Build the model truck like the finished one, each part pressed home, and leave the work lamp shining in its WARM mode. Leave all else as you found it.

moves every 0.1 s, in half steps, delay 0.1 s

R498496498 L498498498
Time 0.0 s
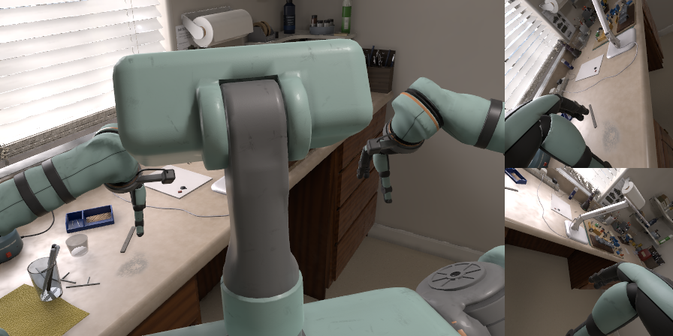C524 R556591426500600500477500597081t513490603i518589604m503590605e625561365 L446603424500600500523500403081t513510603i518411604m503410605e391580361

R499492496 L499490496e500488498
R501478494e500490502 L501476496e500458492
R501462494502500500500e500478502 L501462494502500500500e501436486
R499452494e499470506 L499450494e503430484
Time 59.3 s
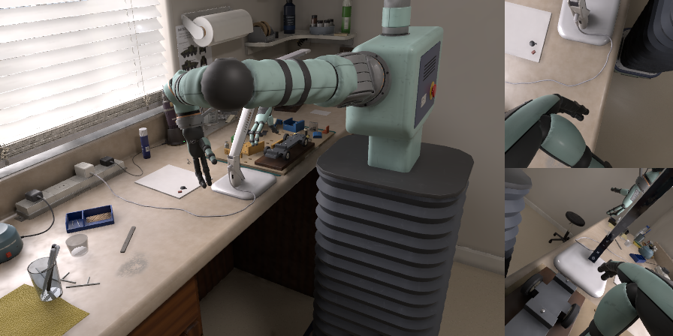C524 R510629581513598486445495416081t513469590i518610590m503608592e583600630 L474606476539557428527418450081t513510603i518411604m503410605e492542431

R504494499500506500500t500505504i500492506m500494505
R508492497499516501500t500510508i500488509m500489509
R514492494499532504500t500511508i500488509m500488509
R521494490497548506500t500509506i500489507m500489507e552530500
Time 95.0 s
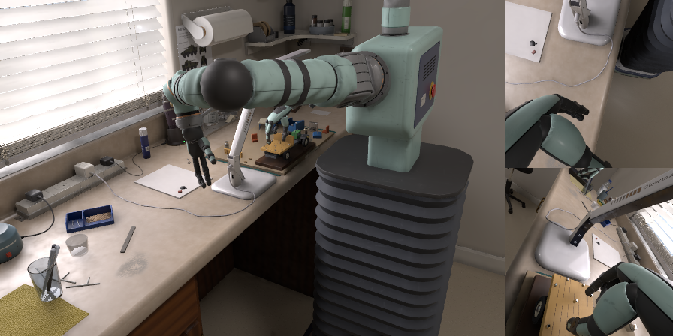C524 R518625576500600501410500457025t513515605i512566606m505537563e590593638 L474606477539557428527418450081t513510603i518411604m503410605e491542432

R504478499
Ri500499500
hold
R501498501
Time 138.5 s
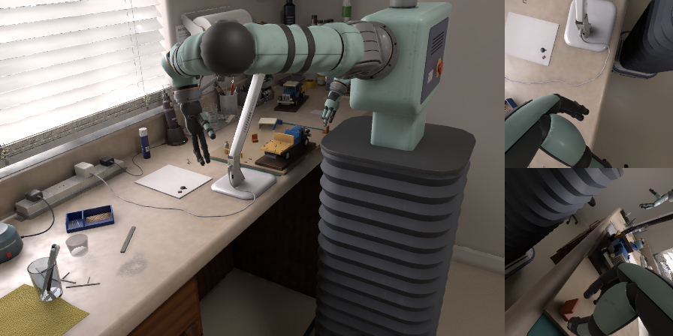C524 R570635637484598511444500417020t513516604i513560605m505537562e651559641 L475591477539557428527418450081t513510603i518411604m503410605e492528432

hold
hold
hold
R501508496
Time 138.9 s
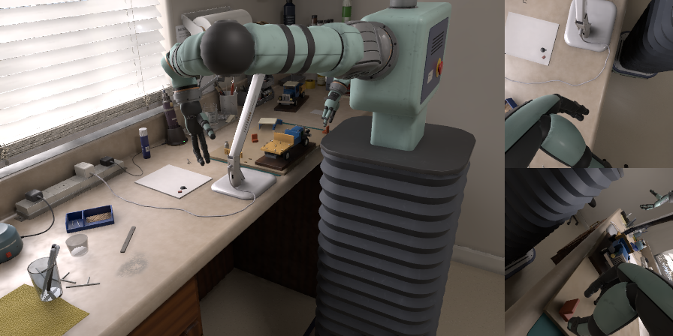C524 R570635637484598511444500417021t513516604i513562605m505537563e651559641 L475591477539557428527418450081t513510603i518411604m503410605e492528432

R501516493
R501514496
R501508499t500503500i500498500
R501502499t500509500i500492500
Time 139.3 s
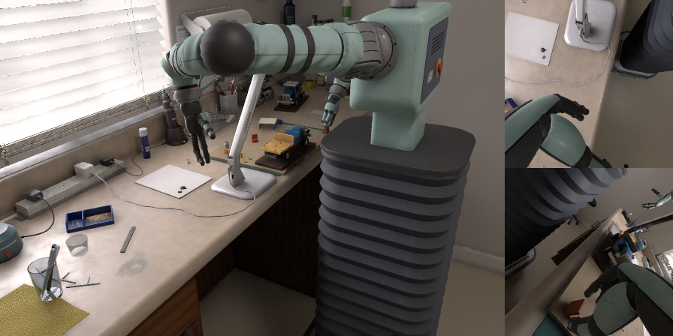C524 R570638636484598510444500417021t513516604i513562605m505537563e650561641 L475591477539557428527418450081t513510603i518411604m503410605e492528432

Rt500502500i500498500m500500499
Rt500506499i500494499m500500498
Rt500503500i500496500m500500499
Rt500504500m500500501
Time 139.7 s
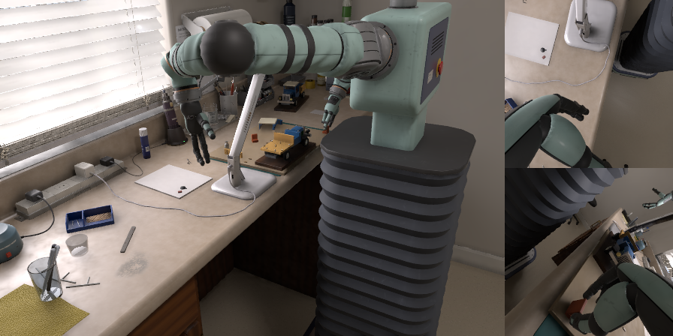C524 R570639636484598511444500417011t513523604i513556605m505537561e650562641 L475591477539557428527418450081t513510603i518411604m503410605e492528432

Rt500499500i500501500m500500501
Rt500503499i500497499
Rt501507498i501493498m500500497
hold
R501496499500502500500t500507498i501493498
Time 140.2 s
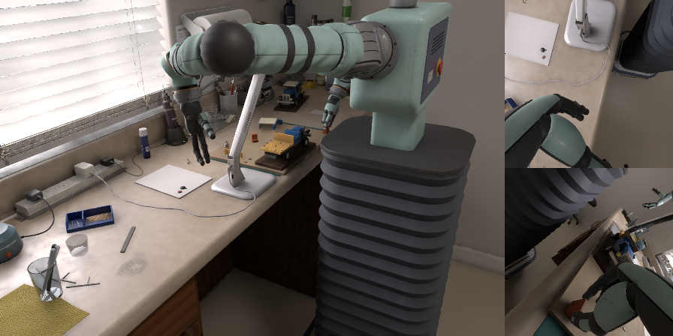C524 R570639636484598511444500417010t513524604i513555605m505537561e650562641 L475591477539557428527418450081t513510603i518411604m503410605e492528432

R500484494500506500500m500500497
R494468489499512499500
R475456474496530493500m500500497
R454448456491548489500
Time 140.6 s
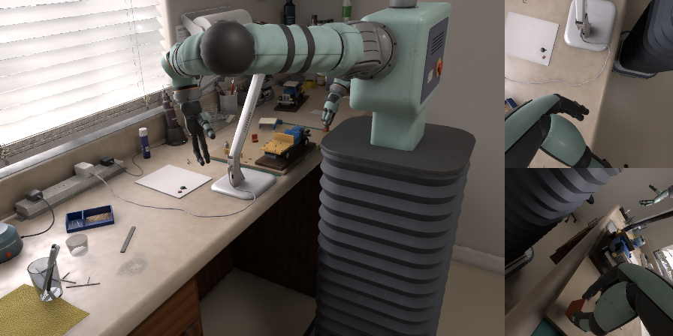C524 R568634634487599511437500422009t513524604i513554605m505537557e650557642 L475591477539557428527418450081t513510603i518411604m503410605e492528432

R441442443487558490500t501507499m500500497
R436442436486564492500e468508511
R432446432486568492500
R431450434486570495500m500501498
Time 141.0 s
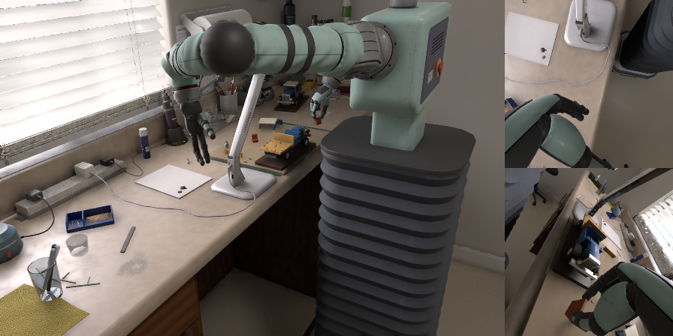C524 R557624623497600507413501451009t513524604i513554605m505537555e645555645 L474591477539557428527418450081t513510603i518411604m503410605e492528432

R429454432484572496500
R431462431483572498500
R431472428483572503500
R432482426485570505500
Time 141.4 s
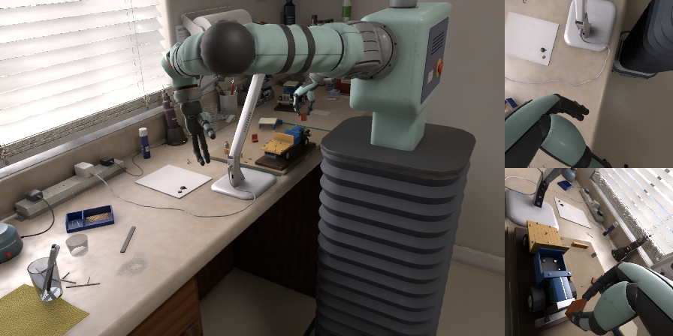C524 R541615608502600495400502503010t513524604i513554605m505538553e629572644 L475591477539557428527418450081t513510603i518411604m503410605e492528432

R438498432486566506500
R449512440487558507500
R472526462492538506500
R491532483496518504500
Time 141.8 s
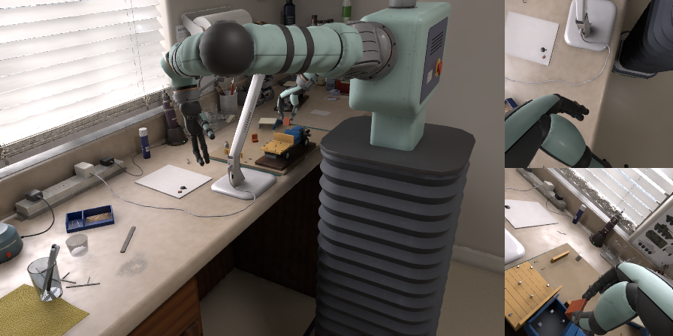C524 R526615592492598485415501552010t513524604i513554605m505538553e606593630 L474591476539557428527418450081t513510603i518411604m503410605e492527432

R501520496500506503500
R504506501
R503500503500500500500
hold
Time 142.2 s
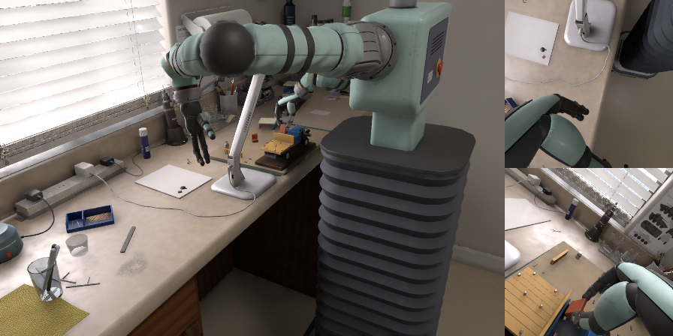C524 R525619590490598485418500557010t513524604i513554605m505538553e607595628 L475591476539557428527418450081t513510603i518411604m503410605e492527432

hold
R503500503499502499500
R504504504497502497500
R504506504497500497500
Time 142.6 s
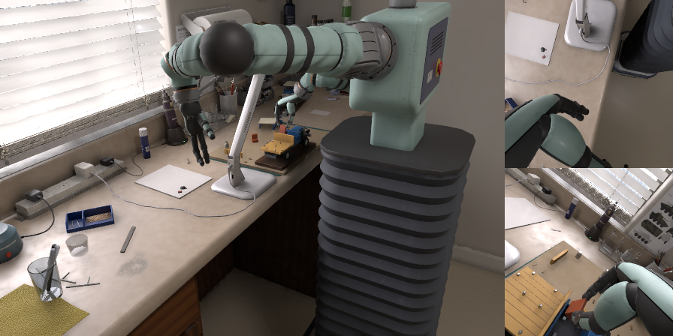C524 R525619591490598484418501557010t513524604i513554605m505538553e607594628 L474591476539557428527418450081t513510603i518411604m503410605e492527432

R504506504
R503510503
R503514503
R504514501
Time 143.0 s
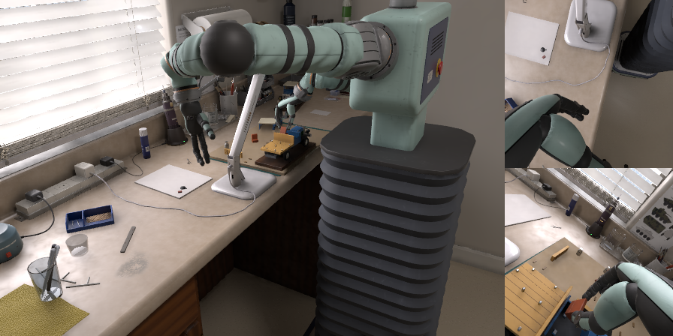C524 R525621591491598483418503557010t513524604i513554605m505538553e608595628 L474591476539557428527418450081t513510603i518411604m503410605e492527432

R504512501
R503512500
R501510499
R501506499
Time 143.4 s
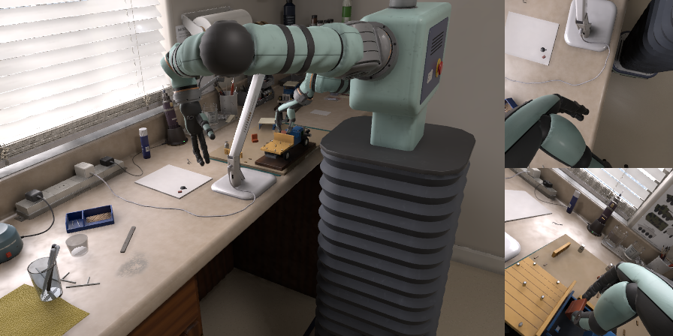C524 R525625592492598483418503557010t513524604i513554605m505538553e609595628 L474591476539557428527418450081t513510603i518411604m503410605e492527432

R500502497
R500498494
R500498494
R501500499
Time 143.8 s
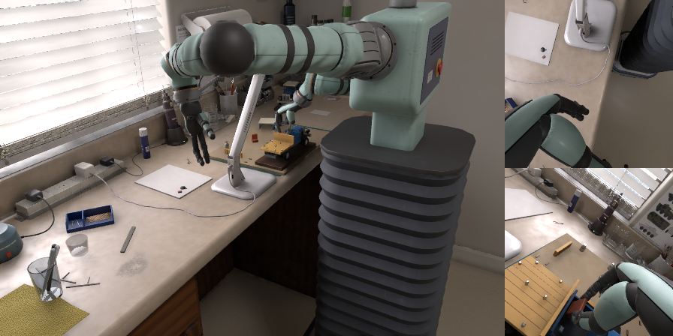C524 R525626591492598483418503557010t513524604i513554605m505538553e609596627 L474591476539557428527418450081t513510603i518411604m503410605e492527432

hold
hold
hold
Rt500504499i500497499
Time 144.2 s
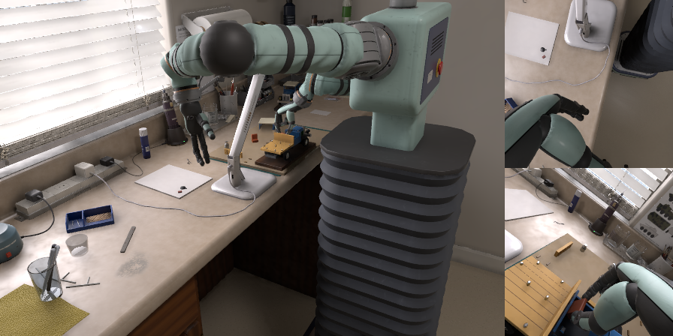C524 R525626591491598483418503557010t513524604i513554605m505538553e609596627 L474591476539557428527418450081t513510603i518411604m503410605e492527432

Rt500501500i500499500
Rt500499500i500501500
Rt500498500i500502500
Rt500498500i500502500
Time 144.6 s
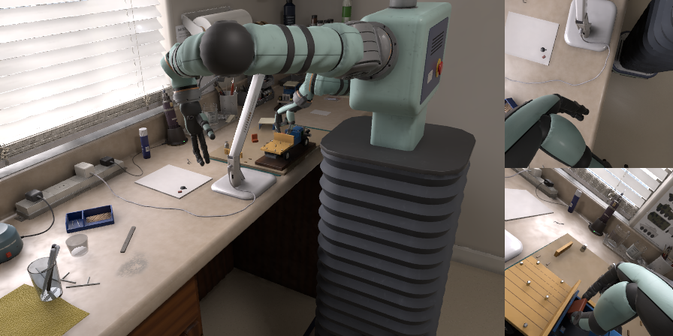C524 R525626591491598483418503557011t513523605i513555605m505538553e609596627 L474591476539557428527418450081t513510603i518411604m503410605e492527432

Rt500498500i500503500
Rt500497500i500502500m500500501
R503498500i500502500m500499505
Rm500500505
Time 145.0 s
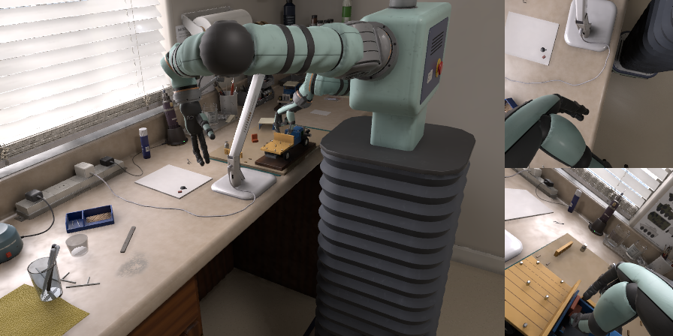C524 R525627591491598483418503557016t513520604i513558605m505538553e609596627 L474591476539557428527418450081t513510603i518411604m503410605e492527432

Ri500502501m500500505
R503490500m500500505
R503474500m500500502
R499462504501494501500t500497500i500502500m500500502
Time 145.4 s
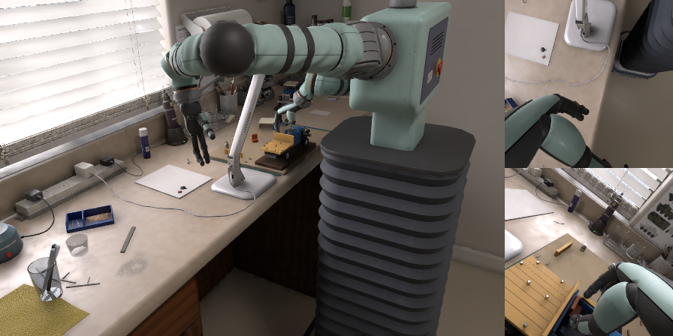C524 R525626591491598483418503557018t513519604i513560606m505537559e609596627 L474591476539557428527418450081t513510603i518411604m503410605e492527432

R490460513506486503500m500500502
R481474526509478503500t500498500
R471498542513466501500
R461522555516458501500
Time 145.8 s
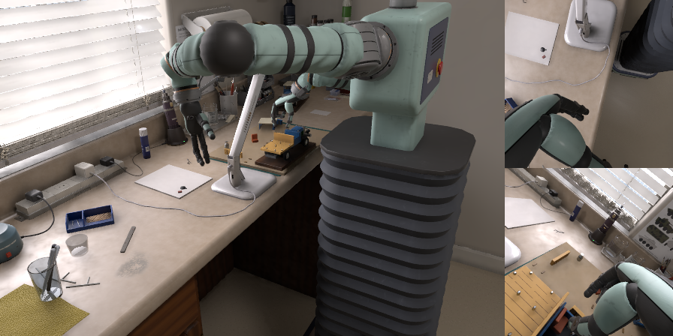C524 R522619594492599486413500549021t513517604i513562606m505537562e607591631 L474591476539557428527418450081t513510603i518411604m503410605e492527432

R453536563520454500500
R450540566523452500500
R448540566525452497500
R449534565527454495500
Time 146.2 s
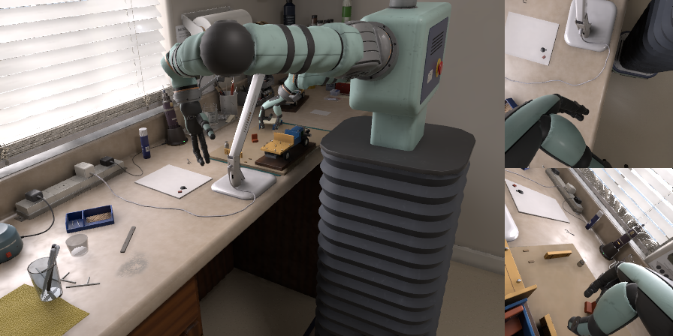C524 R512627607495600498401496516021t513516604i513562606m505537562e604583638 L474591477539557428527418450081t513510603i518411604m503410605e492527432

R450524560524454495500
R463518547520464497500
R479516530514478500500
R493510513507488501500
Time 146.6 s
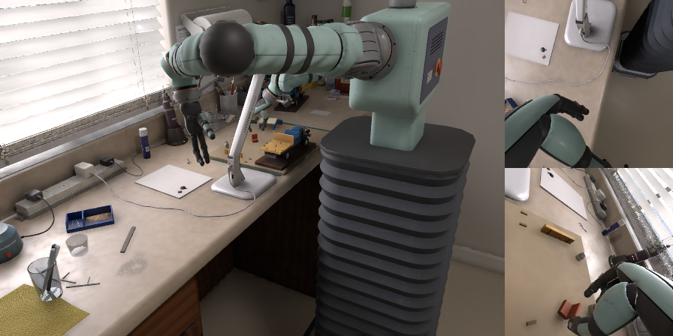C524 R500634621497599516402500481021t513516604i513562606m505537562e594575639 L474591476539557428527418450081t513510603i518411604m503410605e492527432

R500502503
hold
hold
hold
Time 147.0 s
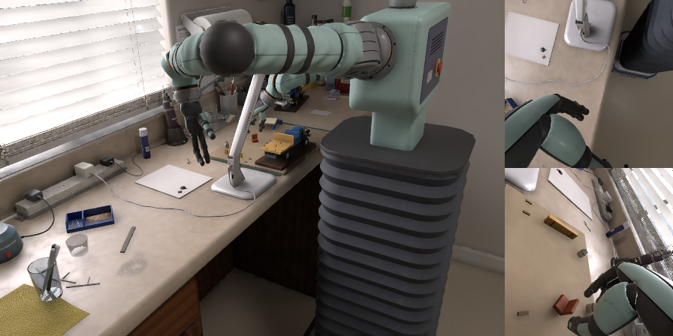C524 R500635622496598518403500477021t513516604i513562606m505537562e593575639 L475591476539557428527418450081t513510603i518411604m503410605e492527432

hold
R501508499
R503518497503498500500
R501516499
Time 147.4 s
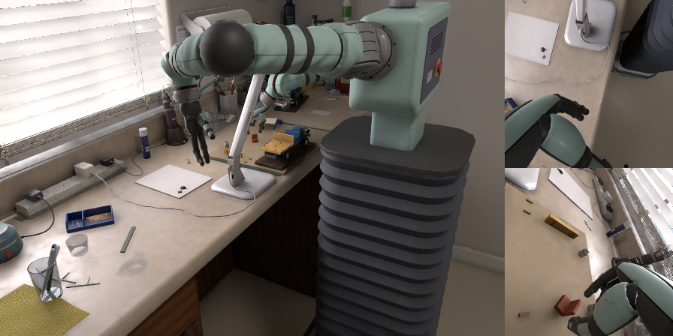C524 R500637622496598518403500477021t513516604i513562606m505537562e593576639 L474591476539557428527418450081t513510603i518411604m503410605e492527432

R503510500t500503500i500496500
Rt500505500i500494500
Rt500505500i500494500
Rt500505500i500494500
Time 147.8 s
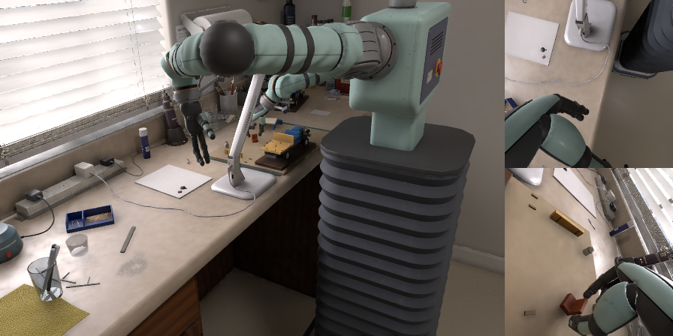C524 R500639622496598519403500477016t513520604i513558606m505537562e593577638 L474591476539557428527418450081t513510603i518411604m503410605e492527432

Rt500504500i500495500
Rt500504500
Rt500501500i500496499
Rt500505499i501492498m500500498
R503496500t500508498i501491497m500500497
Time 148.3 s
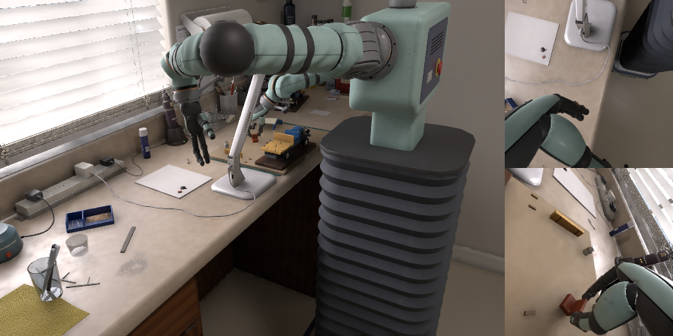C524 R500639622496598519403500477011t513523605i513554606m505537562e593577638 L474591476539557428527418450081t513510603i518411604m503410605e492527432

R503488500499496501500
R504480501499488504500t501510498i502491498m500500497
R514482508496472507500i501491498
R523490514493456510500m500500497
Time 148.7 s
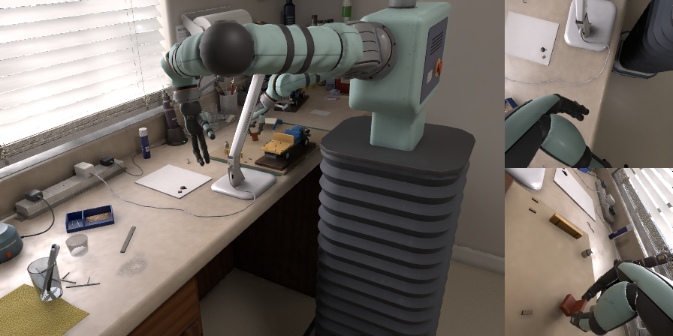C524 R500637622494598519404499473010t513523605i513553605m505537559e594576639 L474591476539557428527418450081t513510603i518411604m503410605e492527432

R527490521492444509500
R529488525494438506500
R527486523497434503500m500500498
R526486519500432500500
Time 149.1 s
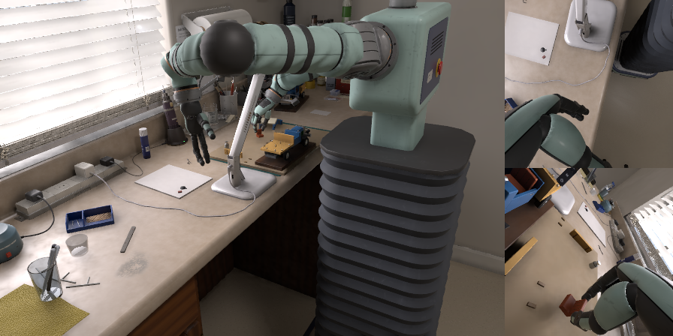C524 R505635626483598509422492438010t513523605i513553606m506537556e597569644 L475591476539557428527418450081t513510603i518411604m503410605e492527432

R526488514504432499500
R524492512508432497500m500500498
R521496512510436496500
R520502511508444497500
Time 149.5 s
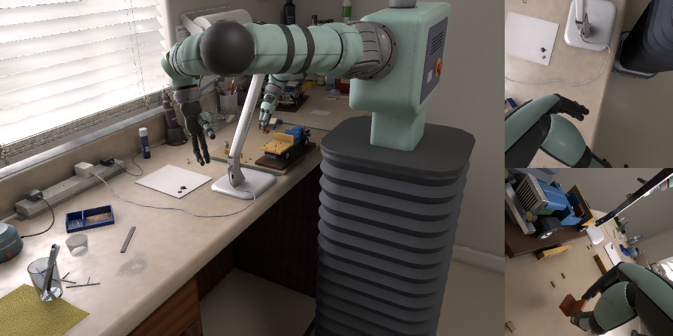C524 R510633629480598502463495407010t513523605i513553606m506537554e593570642 L474591477539557428527418450081t513510603i518411604m503410605e492527432

R513508507507460498500
R507510504504476498500
R504506501501488499500
hold
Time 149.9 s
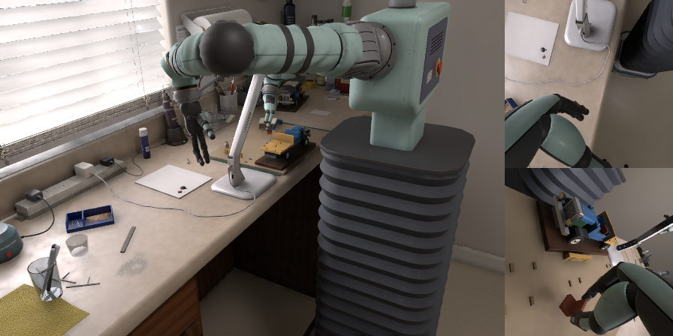C524 R512635631481598501494500400010t513523605i513553606m506537553e587571639 L474591476539557428527418450081t513510603i518411604m503410605e492527432

hold
hold
R504504499503500497500
R504508499503500494500
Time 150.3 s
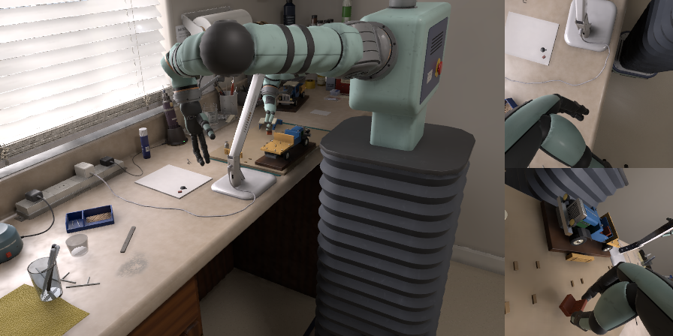C524 R513636631481598501496500400010t513523605i513553606m506537553e586571639 L474591476539557428527418450081t513510603i518411604m503410605e492527432

R501508499
R501506499
R504504499
R503504500
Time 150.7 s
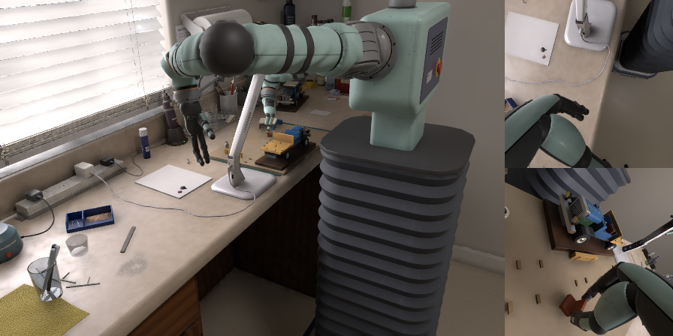C524 R513638631484599502496501400010t513523605i513553606m506537553e584571638 L474591476539557428527418450081t513510603i518411604m503410605e492527432

hold
R503498500
hold
hold
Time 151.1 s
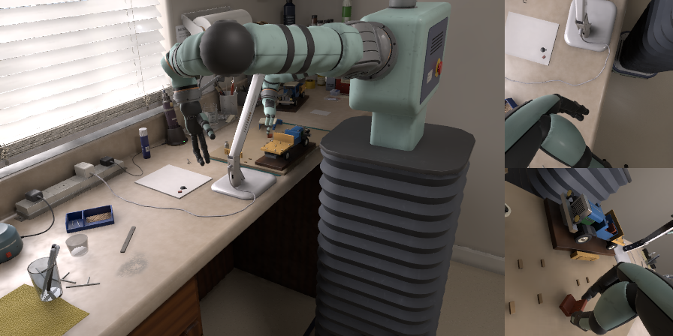C524 R513639631484599502496501400010t513523605i513553606m506537553e584572637 L474591476539557428527418450081t513510603i518411604m503410605e492527432

Rt500507498i501493498
Rt500502499i500498499
Rt500499500i500501500
Rt500499500i500501500
Rt500498500i500502500
Rt500498500i500502500
Rt500495500i500506500m500500501
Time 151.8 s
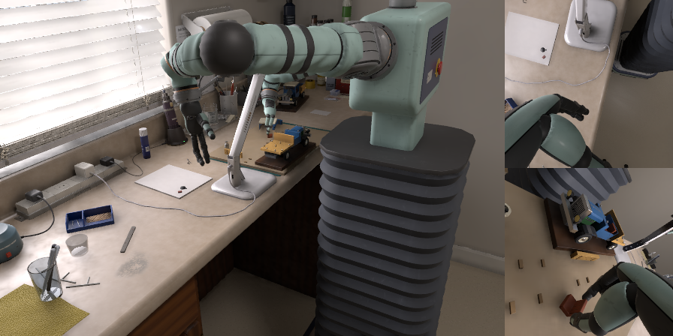C524 R513639631484599502496501400013t513521605i513555606m506537553e584572637 L474591476539557428527418450081t513510603i518411604m503410605e492527432

Ri500506500m500499505
Rt500497500m500499506
Rt500499500m500499506
Rm500500504
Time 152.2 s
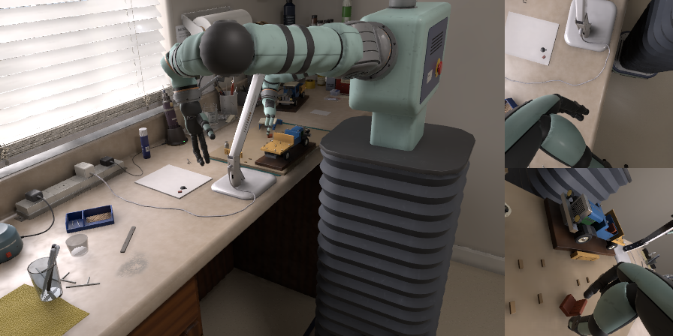C524 R513639631484599502496501400019t512517605i513561606m506536557e584572637 L474591476539557428527418450081t513510603i518411604m503410605e492527432

Rm500501503
Rt500501500
hold
R503494500
R504482499
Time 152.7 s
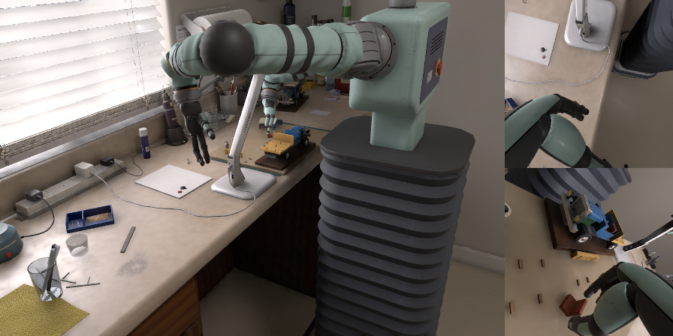C524 R513639631484599502496501400020t512517605i513562606m506537562e584572637 L474591476539557428527418450081t513510603i518411604m503410605e492527432

R506470500499504501500
R504474499496518501500e520486517
R503486497494534503500
R503492497492550506500
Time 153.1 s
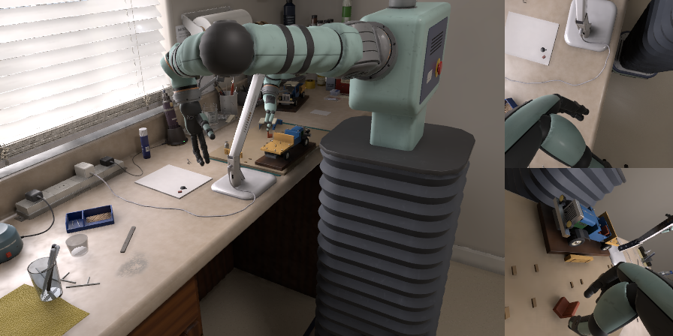C524 R513635631483599501490500401020t512518605i513562606m506537562e588569640 L474591476539557428527418450081t513510603i518411604m503410605e492527432

R503494497489562506500
R501496499490568507500
R501498501492570509500
R501498504496570507500
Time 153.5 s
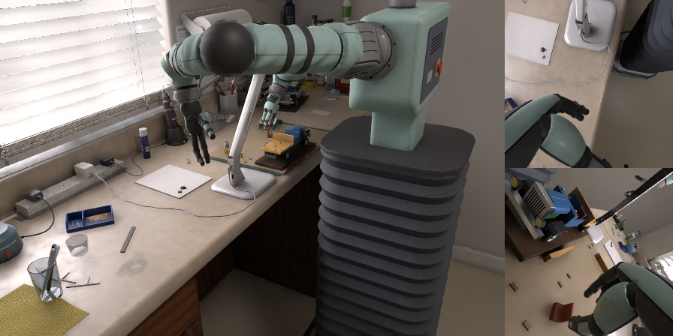C524 R513634631480598504442492419020t512518605i513562606m506537562e603570645 L475591476539557428527418450081t513510603i518411604m503410605e492527432

R500500503497570506500
R501498499496566504500
R501496496496564504500
R497496497496566504500
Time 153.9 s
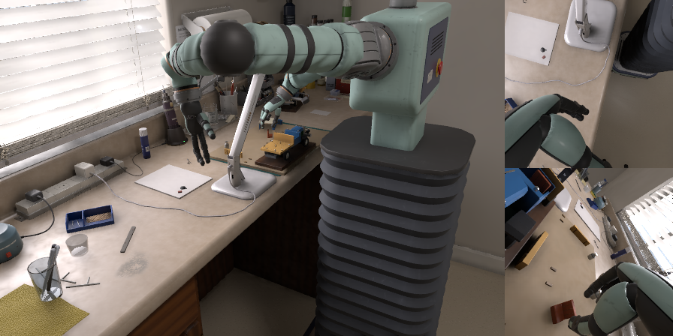C524 R513634631481598512410488458020t512518605i513562606m506537562e609568646 L474591476539557428527418450081t513510603i518411604m503410605e492527432

R497496503497570503500
R500496506499572501500
R500498506499574499500
R500498506497572497500
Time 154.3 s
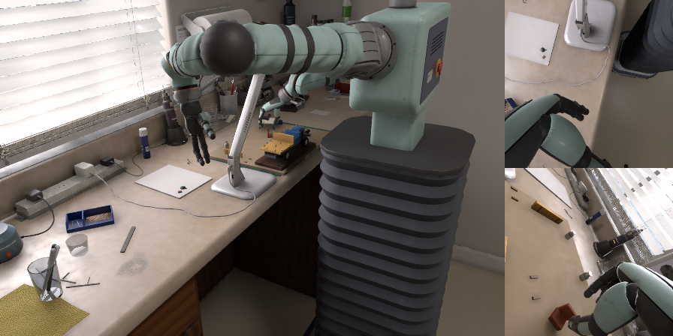C524 R512634631486598517401486502020t512518605i513562606m506537562e612581640 L475591476539557428527418450081t513510603i518411604m503410605e492527432

R500498506496572499500
R500498503494572497500
R501498501493570499500
R504498501493570499500
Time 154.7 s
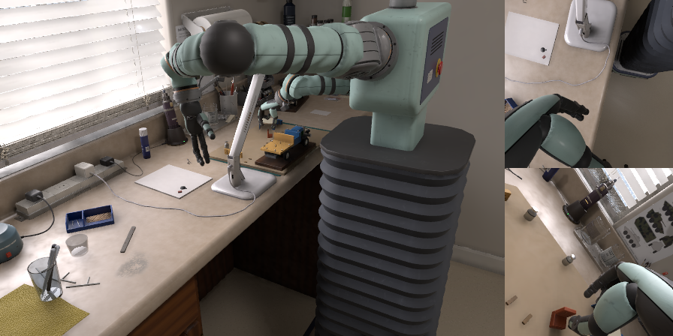C524 R512634632497599516417488554020t512518605i513562606m506537562e606595628 L474591476539557428527418450081t513510603i518411604m503410605e492527432

R506498500492570500500
R504498498490570502500
R504498498490570502500
R506500497490566502500e442512430
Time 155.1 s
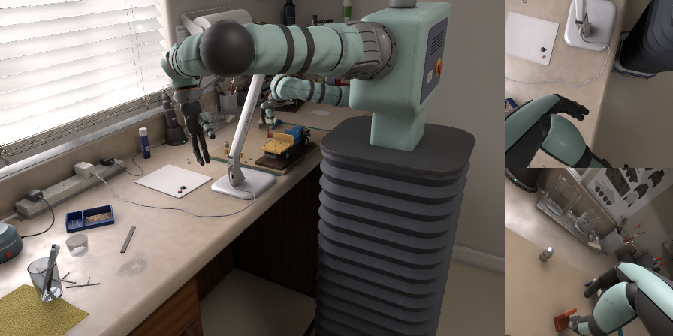C524 R512633632502600507462494592020t512518605i513562606m506537562e593605607 L474591476539557428527418450081t513510603i518411604m503410605e492527432

R504500496492562503500
R506504497494546503500
R506510497496528501500
R504508498499514501500
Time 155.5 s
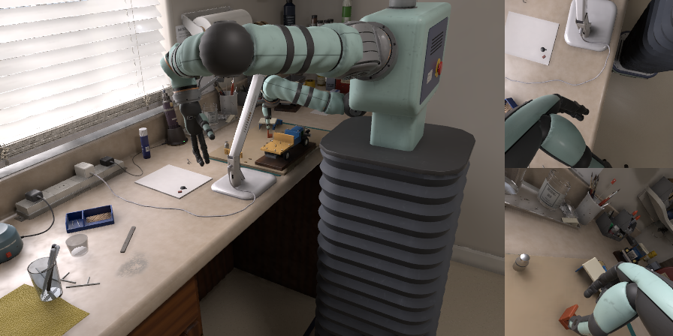C524 R512634632500600502499499600020t512518605i513562606m506537562e586606598 L474591476539557428527418450081t513510603i518411604m503410605e492527432

hold
hold
hold
R504508501499498499500
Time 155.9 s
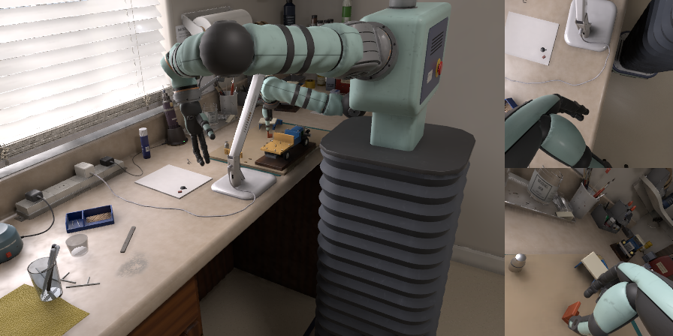C524 R512635631500600501505499600020t512518605i513562606m506537562e585606597 L474591476539557428527418450081t513510603i518411604m503410605e492527432

R504518501497496497500
R504516501
R504508501500500500500t500503500i500496500
R503502500t500506500i500493500
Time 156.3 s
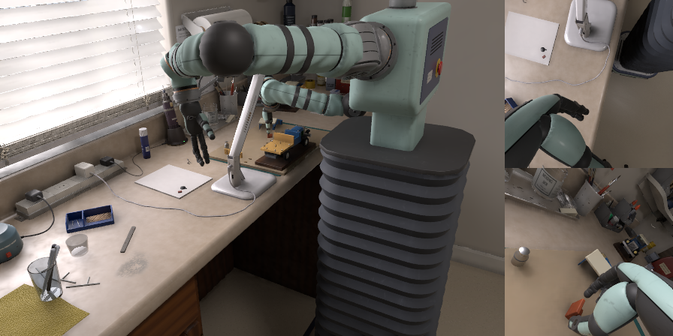C524 R513638632501600500503500600019t512518605i513562606m506537562e585606597 L474591476539557428527418450081t513510603i518411604m503410605e492527432

Ri500493500
Rt500505500i500494500
Rt500501499i500497499
Rt501505499i501493498m500500499
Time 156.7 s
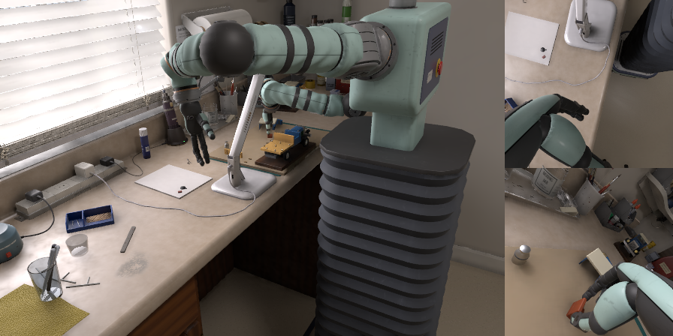C524 R513639631501600500504500600011t513523605i513555606m506537562e585606597 L474591476539557428527418450081t513510603i518411604m503410605e492527432

Rt501508498i502491497m500500497
R504486499501496504500t501509498i501492498
R507474493503492508500m500500497
R511466474507480518500m500500497e547514517
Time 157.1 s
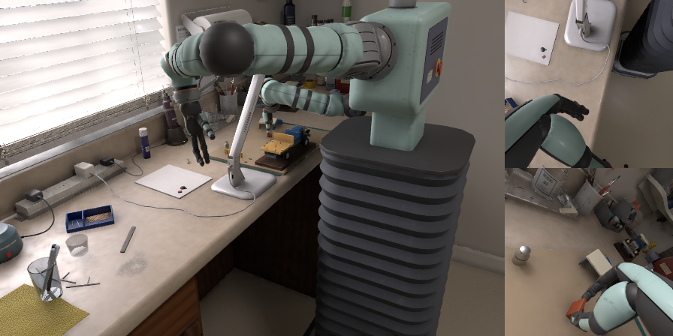C524 R513637631499600501501499600010t513523604i513553605m506537559e587607597 L474591476539557428527418450081t513510603i518411604m503410605e492527432

R516462454513466529500i501492498e577516535
R521456434508454535500m500500497e591512541
R522450422501446534500e589504541
R524448415496444527500e573496540
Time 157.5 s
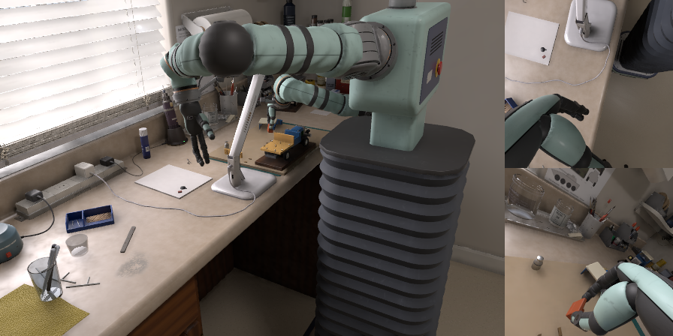C524 R515628620476597504475490596010t513523604i513553605m506537556e606609605 L474591476539557428527418450081t513510603i518411604m503410605e492527432

R524450415490446519500m500500498e557490536
R529456417486446509500e544488532
R537464419484446499500e533488529
R545478424484448493500m500501499e532486528
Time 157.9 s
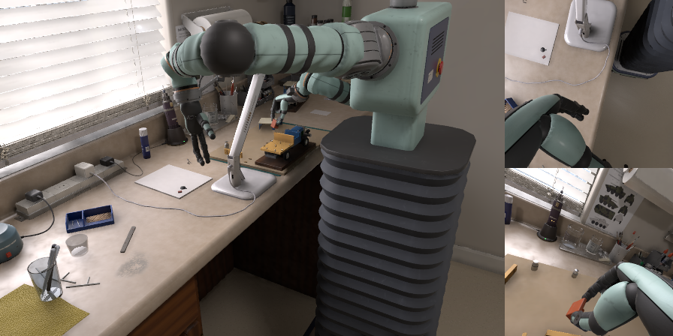C524 R521618600467593485439491579010t513523604i513553605m506537554e616607612 L474591476539557428527418450081t513510603i518411604m503410605e492528432

R550490437486454492500e535484528
R542506460491468495500e532486522
R526516481496482496500
R513512493497492497500
